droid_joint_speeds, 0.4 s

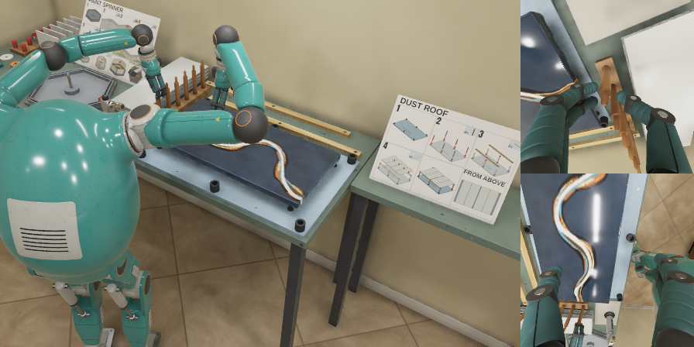R joints 108 134 -65 127 -57 108 45, 216 -442 1135, 0 0 -100, -93 37 0, 126, tips 0 -75 146, 12 74 147, -12 74 147. L joints 113 12 -70 59 -88 88 109, 500 -153 1005, 8 -10 -99, 79 61 0, 26, tips 0 22 145, 12 -21 147, -12 -21 147. Torso joints 458. Base. Camera -1087 -575 2000, 76 1 -65, 4 -100 3

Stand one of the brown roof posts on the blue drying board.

[0.00, 0.00, 0.00, 0.00, 0.00, 0.00, 0.00, 0.00, 0.000, 0.000, 0.000, 0.000, 0.000, 0.000, 0.000, 0.000, 0.000, -0.09, -0.01, -0.06, 0.05, -0.05, -0.09, 0.03, 0.80, 0.000, 0.000, 0.000, 0.000, 0.000, 0.000, 0.000, 0.000, 0.000, 0.000, 0.000, 0.000, 0.000]
